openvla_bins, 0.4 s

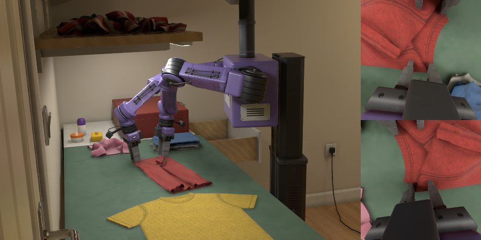R -193 165 1988, 18 94 28, 41 18 -89, 34. L -77 147 2041, -11 98 17, -42 -19 89, 35. Base. Camera 1398, -4 -97 -22

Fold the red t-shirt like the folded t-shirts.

129 131 129 128 128 128 92 127 132 129 128 128 128 96 128 128 128
